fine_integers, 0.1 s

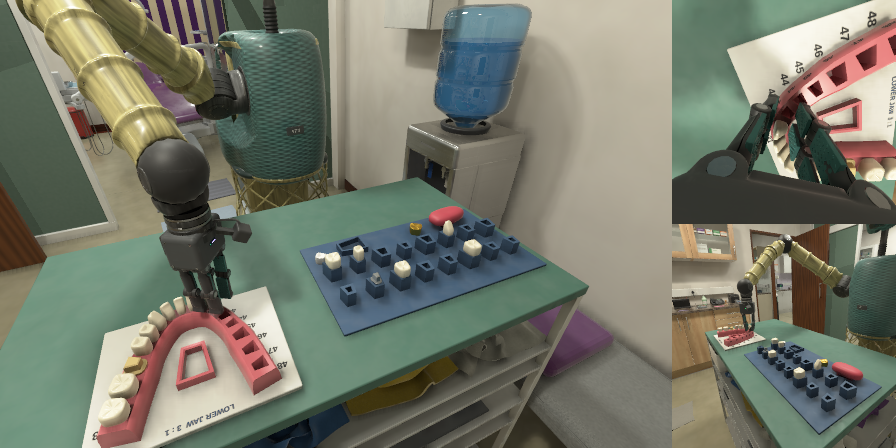R 783 -371 73, 0 0 -100, 82 -57 0, 25. Base. Camera 1250 -351 478, -76 36 -54, 44 90 -2
78290,-37066,7321,27782,14577,-42,2516,0,0,0

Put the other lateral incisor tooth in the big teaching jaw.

78249,-36118,9975,27723,14701,-41,3448,6,3,1
